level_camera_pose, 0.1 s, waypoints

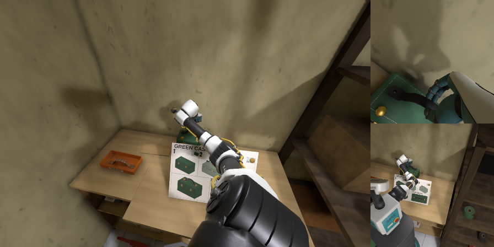R 54 565 715, 10 99 -5, 22 3 97, 14, tips 14 32 124, 24 61 125, 6 61 125, -10 43 56, -22 42 51. Base. Head -54 37. Camera 1568, 0 60 80, 100 0 0
R514641429510599495522503597014t500500500i500500500m500500500r500500500l500500500 B500500500 E500500

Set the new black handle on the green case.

R514642429510599495523502597000t503519494i498490497m500492497r500499500l501499501 E502500
